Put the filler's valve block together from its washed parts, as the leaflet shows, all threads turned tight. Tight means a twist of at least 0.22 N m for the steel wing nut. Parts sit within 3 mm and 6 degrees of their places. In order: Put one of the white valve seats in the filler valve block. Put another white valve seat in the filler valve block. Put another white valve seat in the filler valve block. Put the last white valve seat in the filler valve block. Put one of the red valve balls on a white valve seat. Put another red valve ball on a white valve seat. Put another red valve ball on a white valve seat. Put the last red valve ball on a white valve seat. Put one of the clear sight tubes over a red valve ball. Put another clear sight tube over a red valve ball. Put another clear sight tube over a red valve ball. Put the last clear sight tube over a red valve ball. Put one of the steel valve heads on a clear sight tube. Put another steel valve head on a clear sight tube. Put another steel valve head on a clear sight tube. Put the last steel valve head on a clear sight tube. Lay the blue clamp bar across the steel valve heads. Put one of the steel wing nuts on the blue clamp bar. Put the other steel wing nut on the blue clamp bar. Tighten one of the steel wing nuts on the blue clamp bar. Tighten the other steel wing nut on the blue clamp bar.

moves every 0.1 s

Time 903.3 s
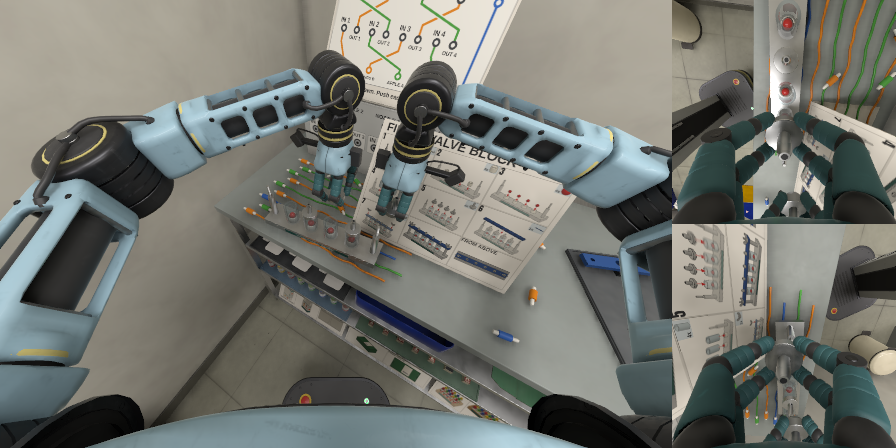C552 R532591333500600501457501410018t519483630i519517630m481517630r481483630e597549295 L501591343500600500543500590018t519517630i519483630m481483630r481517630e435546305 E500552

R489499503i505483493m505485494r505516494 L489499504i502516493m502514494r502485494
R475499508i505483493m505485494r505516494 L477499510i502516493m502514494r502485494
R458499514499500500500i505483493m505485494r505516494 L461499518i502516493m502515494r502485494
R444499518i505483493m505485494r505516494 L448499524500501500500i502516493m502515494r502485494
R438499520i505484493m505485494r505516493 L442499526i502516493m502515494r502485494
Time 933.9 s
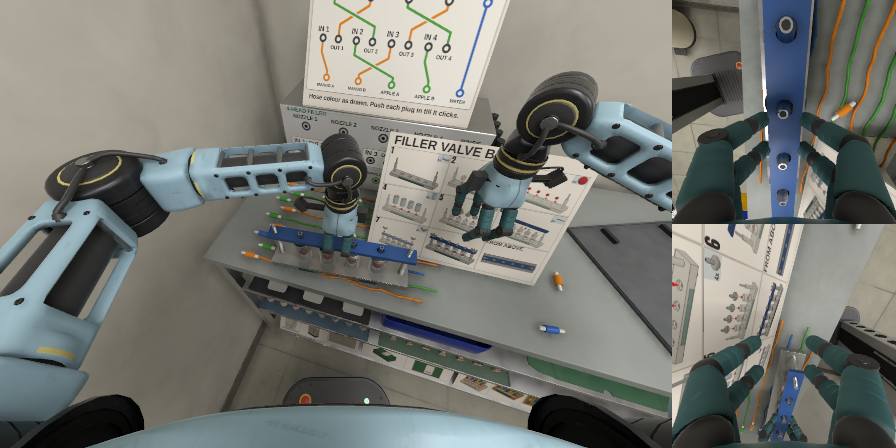C552 R568590322500600500500500400045t519469631i519530631m481531631r481469631e621551270 L504612324500600500520500598027t519522630i519479631m481478631r481522631e430555305 E500552

L499505499
L499504499
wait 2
Lt500485495i500526489m500525489r500474489
Lt500495498i500509497m500509497r500491497
Lt500501500i500499500m500499500r500501500
Lt500503500i500497500m500497500r500503500
Lt500505500i500495500m500495500r500505500
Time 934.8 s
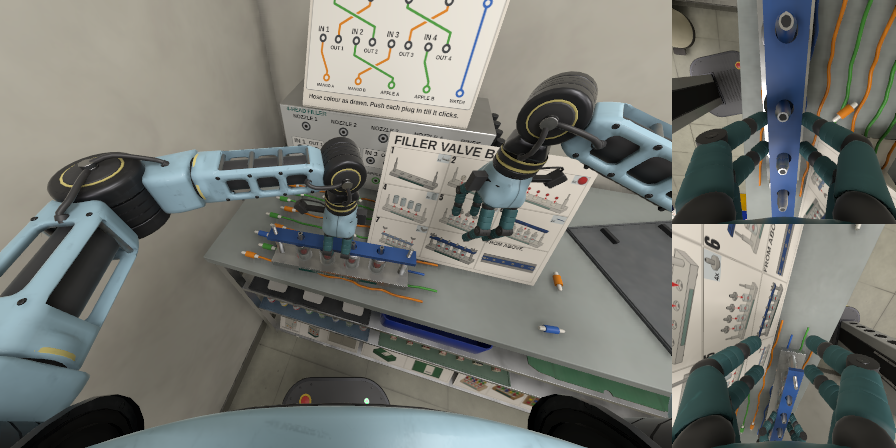C552 R568590322500600500500500400045t519469631i519530631m481531631r481469631e621551270 L504613325500600500520500598031t519524630i519477631m481477631r481524631e430556305 E500552

Lt500507500i500491500m500492500r500507500
Lt500505501i500493500
Li500496500m500496500
hold
hold
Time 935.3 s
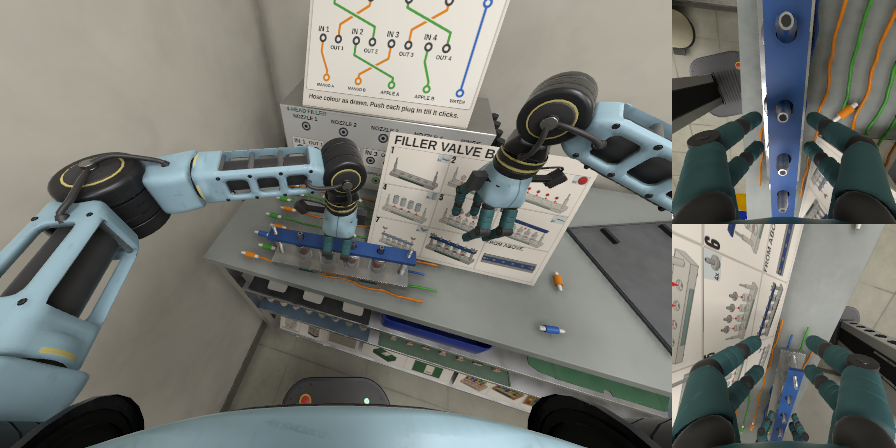C552 R568590322500600500500500400045t519469631i519530631m481531631r481469631e621551270 L504613324500600500520500598046t519531631i519469631m481469631r481531631e430556305 E500552

R494499500500488500500t500512500i500488500m500488500r500512500 L499495499
R490499502501475500500 L499490499
R487499503501461500500t500512500i500488500m500488500r500512500 L499484499
R485500503500452500500t500504499i500493498m500493498r500507498 L498478499t500494500i500506500m500506500r500494500
R484500503500446500500t500502500i500497500m500497500r500504500 L494465501t500488500i500512500m500512500r500488500
